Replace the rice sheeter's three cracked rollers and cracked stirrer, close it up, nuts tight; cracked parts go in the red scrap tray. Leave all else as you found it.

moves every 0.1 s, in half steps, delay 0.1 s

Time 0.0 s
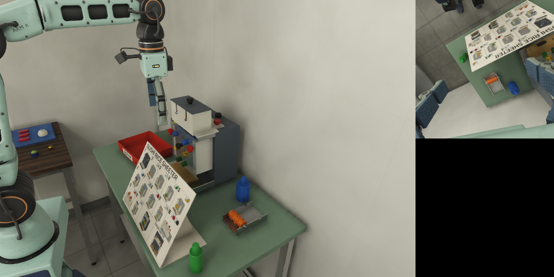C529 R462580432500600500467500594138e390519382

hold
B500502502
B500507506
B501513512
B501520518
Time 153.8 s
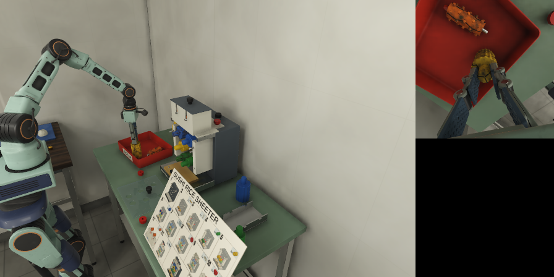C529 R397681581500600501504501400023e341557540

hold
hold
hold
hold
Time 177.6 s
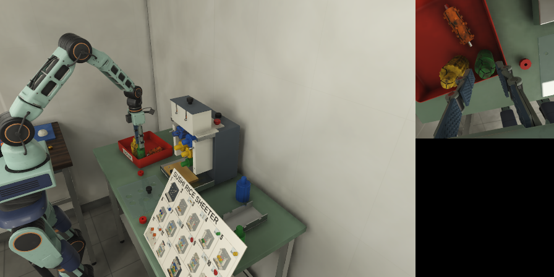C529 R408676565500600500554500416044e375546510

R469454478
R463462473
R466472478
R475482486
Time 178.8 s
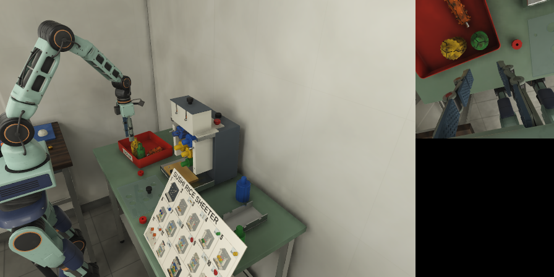C529 R398664558500600500554500416050e366535501

B500485500
B501482500
B501479500
B500476500
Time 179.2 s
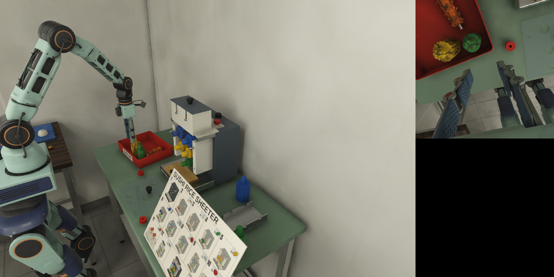C529 R402664552500600500554500416050e370535494

B500473500
B501471500
B501469500
B501466500
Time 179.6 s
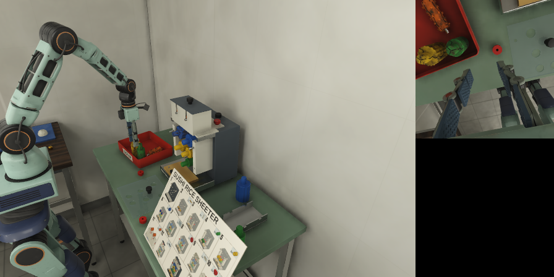C529 R408664542500600500554500416050e377535484

B501464501
B501463501
B501463500
B500462500
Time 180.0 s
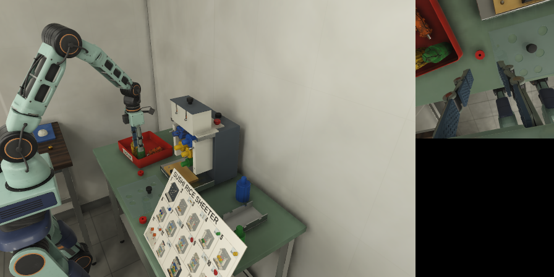C529 R417664530500600500554500416050e386535471

B500461500
B501461500
B501461500
B501462500
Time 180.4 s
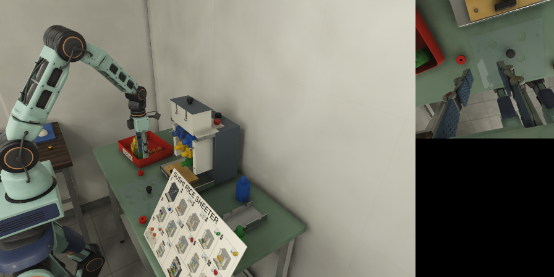C529 R426664516500600500554500416050e395535457

B501463500
B501464500
B501467500
B501469500
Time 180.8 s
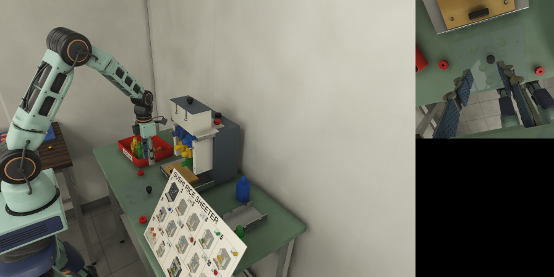C529 R435664502500600500554500416050e404535444

B500471500
B500474501
B501477501
B501480500
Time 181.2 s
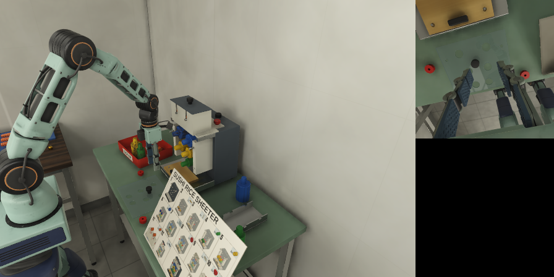C529 R442664492500600500554500416050e410535434

B500483500
B500486500
B500490500
B500493500
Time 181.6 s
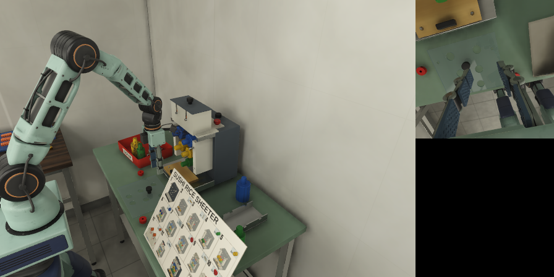C529 R445664487500600500554500416050e413535430

hold
hold
R500500500
hold
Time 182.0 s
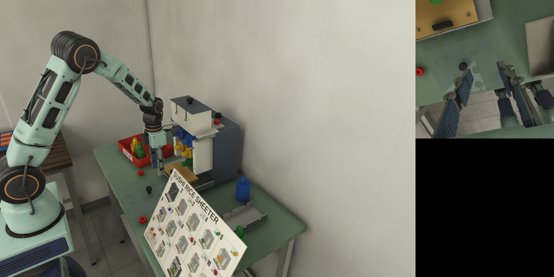C529 R446664485500600500554500416050e414535429

hold
R508490497499500498500
R515478494499502496500
R529462486497504492500
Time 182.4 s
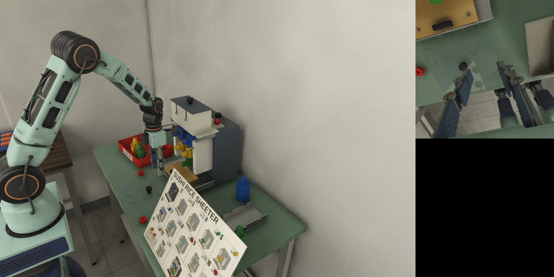C529 R447662485501600499554499416050e413534428

R543448478495506489500
R557438473492510486500
R564438466492514486500
R571444458493516488500
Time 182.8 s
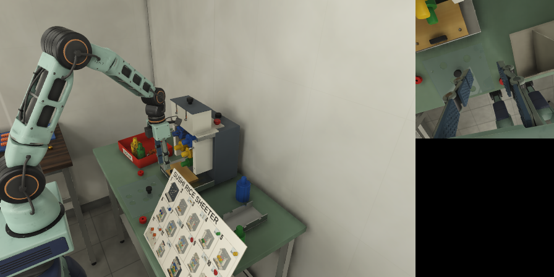C529 R455652481508600496550493414050e410532425

R573452454494518492500
R577462449494520495500
R578470448495524496500
R579482445497528500500
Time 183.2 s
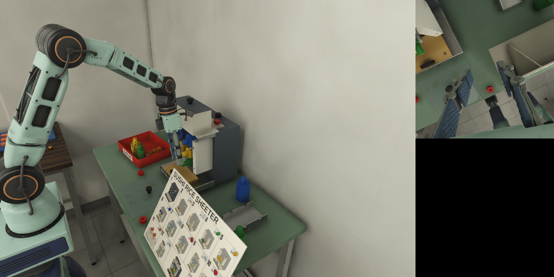C529 R473641470513599489535485408050e411531421

R580490444500530503500
R579498445501532504500
R579504445504534505500
R576512444506536505500
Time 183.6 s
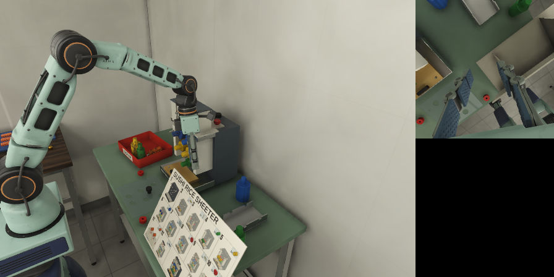C529 R488639459509599487516486402050e418534420

R576520442508536507500
R573528444509536506500
R569534445511536505500
R563542441510534503500
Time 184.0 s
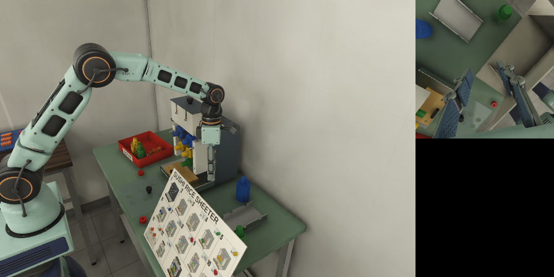C529 R506644445500600492486492401050e433544416

R559548439508530501500e543538481
R553554437506526498500
R546558437505522496500
R538564437505520496500
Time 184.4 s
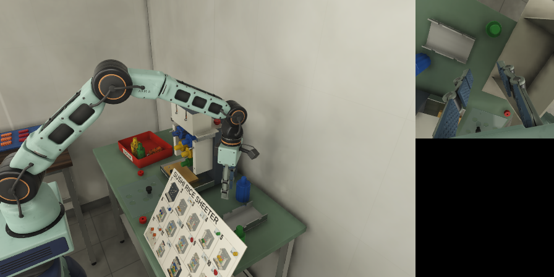C529 R518654432498600498465497406050e443552411

R535566440502516496500
R525562449499512496500
R517552465499508496500
R509538478
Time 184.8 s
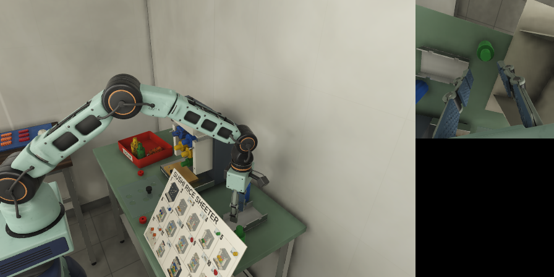C529 R525668420499600499455499411050e448559407

R503522490500502500500
R502510499
hold
hold
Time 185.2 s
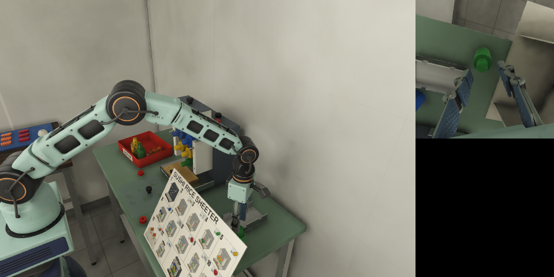C529 R526673418499600500454499411050e450561406

hold
R500506500
R501514502
R502526503
R504534505500500497500
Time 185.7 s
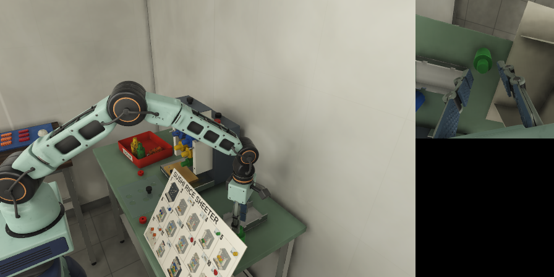C529 R526675418500600500454499411050e451563406

R502536503
R501530502
R501520502
R503510500
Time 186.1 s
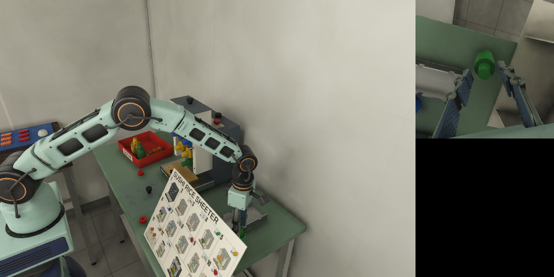C529 R526682419501600500454500411050e452566407

hold
hold
R500500500500500500460
R500500500500500500460
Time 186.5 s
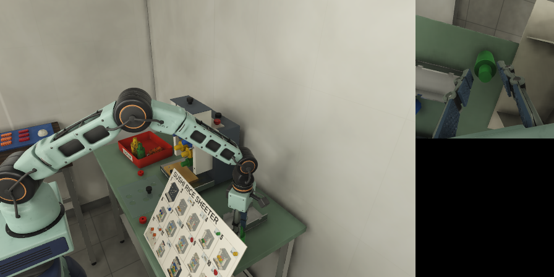C529 R527682419501600500454500411050e453566407

R500500500500500500460
R499500498500500500461
hold
hold
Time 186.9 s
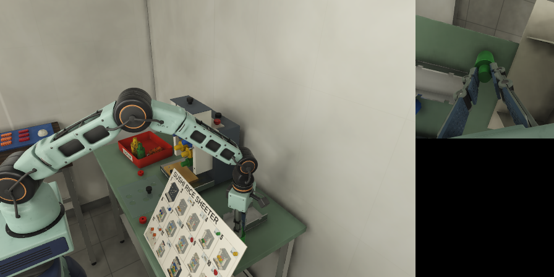C529 R527682419501600500454500411023e453566407

R500500500
hold
hold
R500492500
R500480500
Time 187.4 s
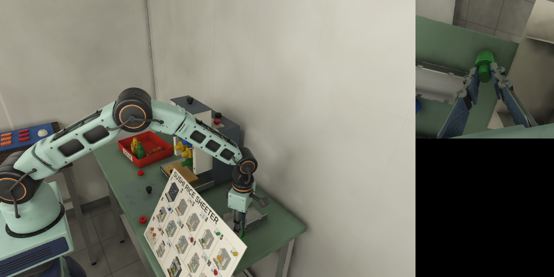C529 R527682419501600500454500411023e452566407

R498462501499498498500
R495448504498492497500
R492436509494482495500
R485430513489472488500
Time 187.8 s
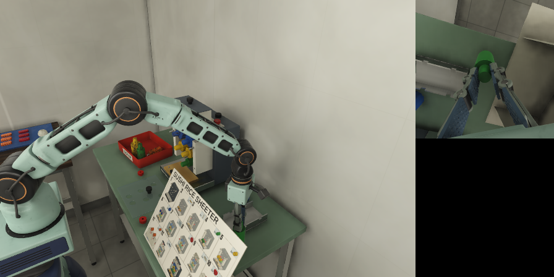C529 R526674419503600498458500409023e450561407

R479428518485460483500e440430527
R473428520481454481500
R472430526479452481500
R471436528479452481500
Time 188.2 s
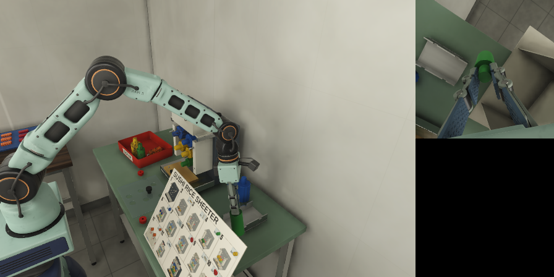C529 R521656424520597488490490401023e434543412

R468438534477452482500
R464440536477454482500
R464444539474454482500
R462450540473456483500
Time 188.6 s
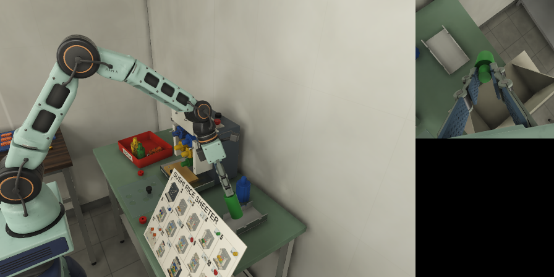C529 R514645431536592483519475405023e422535415

R459454545473458483500
R455458548473458483500
R449462549470458482500
R443468551467458482500
